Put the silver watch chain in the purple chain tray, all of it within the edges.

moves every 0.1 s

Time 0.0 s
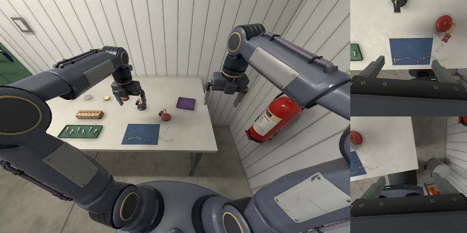C549 R547584340500600500599500488110e577536269 L448603358500600500599500488110e429537282

R500499499 L500499499500500500496
L502501499502500500500
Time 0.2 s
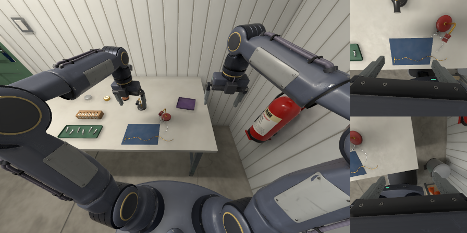C549 R547584340500600500599500488110e577536269 L448603358500600500599500488110e429537282

L506504498505501499487
L511507496509503498500
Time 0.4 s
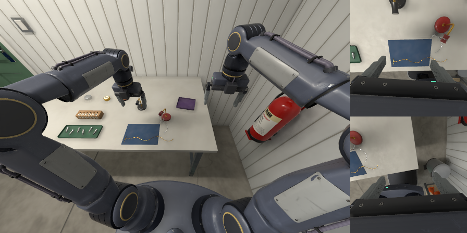C549 R547584340500600500599500488110e577536269 L450605358501600505599500487097e429537280

L516511496513504497485
L519514496515504496500
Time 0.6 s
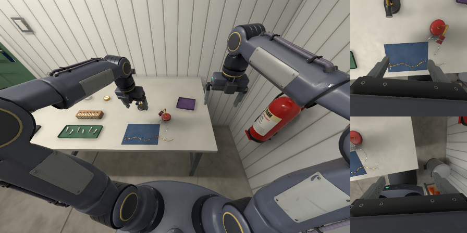C549 R547584340500600500599500488110e577536269 L454608357504599515599499484088e428536276

L520514496516504496490
L521514496517504496500
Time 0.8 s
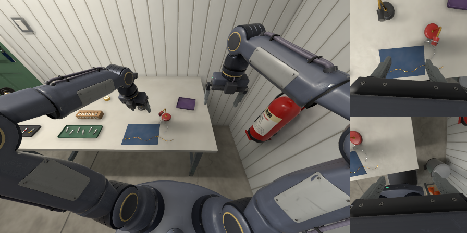C549 R547584340500600500599500488110e577536269 L458611356507596527598498481078e427535271

L521513495517504496491
L520513495517505496500
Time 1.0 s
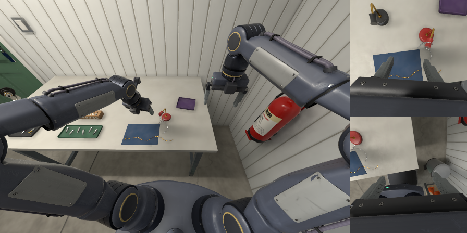C549 R547584340500600500599500488110e577536269 L463614356511591539597498477069e425535266

L519513496517505496491
L518512497517504496500
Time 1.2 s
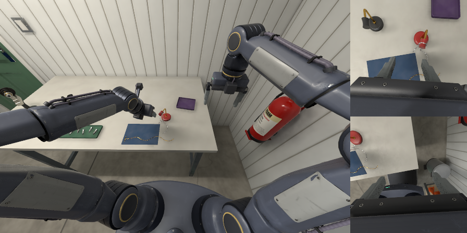C549 R547584340500600500599500488110e577536269 L467617355515585550596499473060e425535263

L516511499516504496500
L515513500513504497500
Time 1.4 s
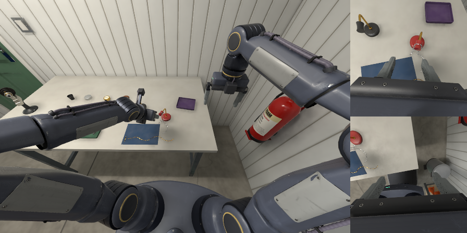C549 R547584340500600500599500488110e577536269 L470620355519578559596499470060e424535262

R500500499 L514516501509502498500
L514517502506501499500
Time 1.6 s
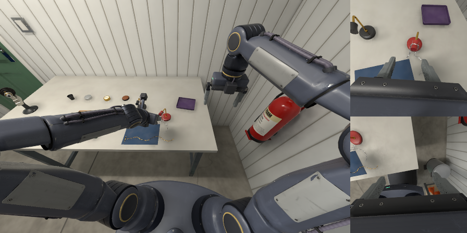C549 R547584341500600500599500488110e577536269 L473624356520575563595500469060e425535264

L514517502504502499500
L511516503504501499500
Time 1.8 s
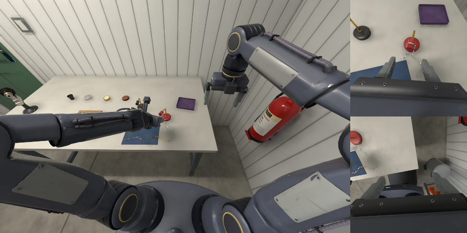C549 R547584340500600500599500488110e577536269 L476628356522573565595500468060e426535269

L509514503504501499500
L506506502
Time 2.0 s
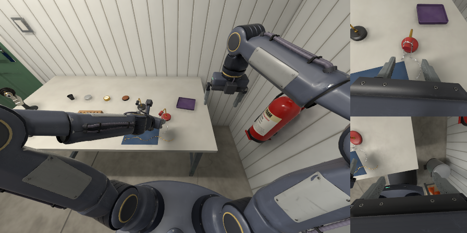C549 R547584340500600500599500488110e577536269 L478631357523571566594500467060e428535273

L501501500501500499500
hold
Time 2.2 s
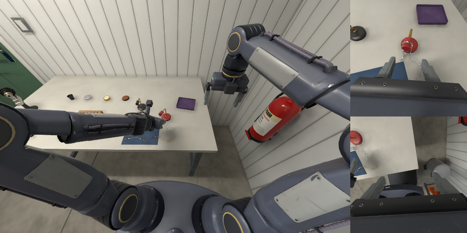C549 R547584340500600500599500488110e577536269 L478631357523571567594500467060e428535274

hold
L500499500
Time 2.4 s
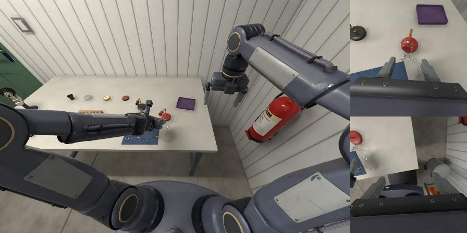C549 R547584340500600500599500488110e577536269 L478631357523571567594500467060e428535274

L500500501500500500497
L502505504
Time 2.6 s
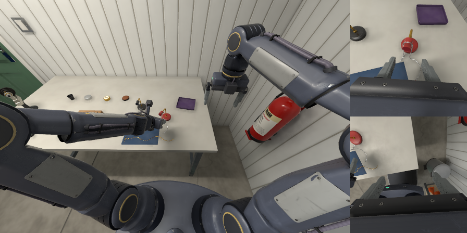C549 R547584340500600500599500488110e577536269 L478631358523571567594500467060e428535274

L503510509
L504513513500500500497
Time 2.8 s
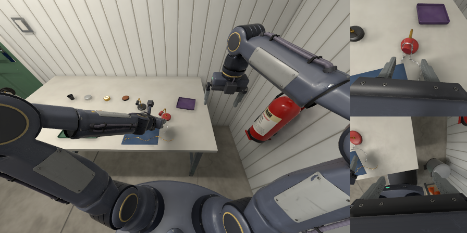C549 R547584340500600500599500488110e577536269 L479633359523571567594500467057e429536279

L505515514500500500493
L505516514
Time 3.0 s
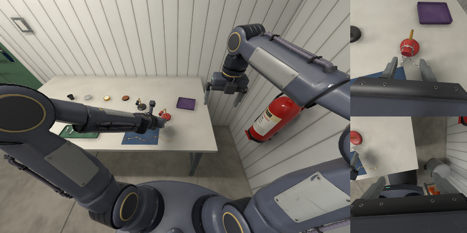C549 R547584340500600500599500488110e577536269 L480638363523571566594500467050e430537285

L504515514501500500460
L503513512501500500460
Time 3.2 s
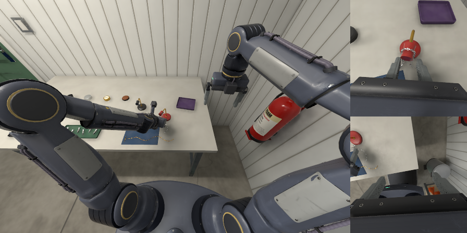C549 R547584340500600500599500488110e577536269 L481640366523571567594500467036e430539291

L503509509500500500464
L502504504
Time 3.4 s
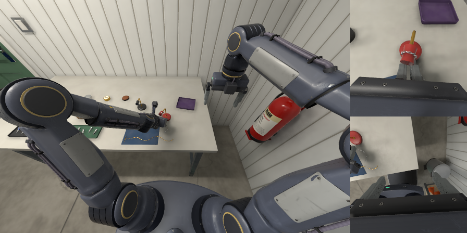C549 R547584340500600500599500488110e577536269 L481643368523571567594500467007e431541295

hold
hold
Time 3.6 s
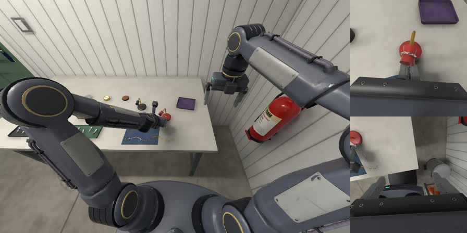C549 R547584340500600500599500488110e577536269 L482643368523571567594500467002e431541295

hold
hold
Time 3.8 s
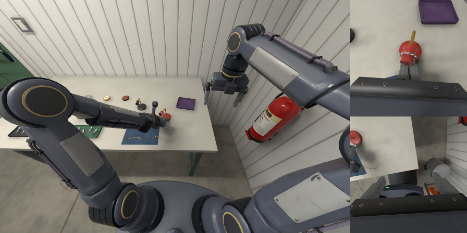C549 R547584340500600500599500488110e577536269 L482643368523571567594500467002e431541295

hold
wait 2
L498495494
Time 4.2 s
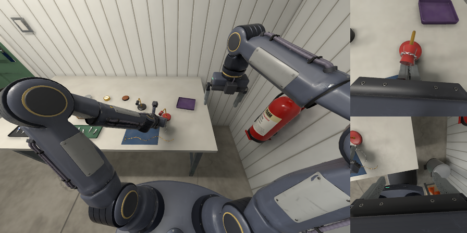C549 R547584340500600500599500488110e577536269 L482643368523571567594500467002e431541295

L497489489
L496484485
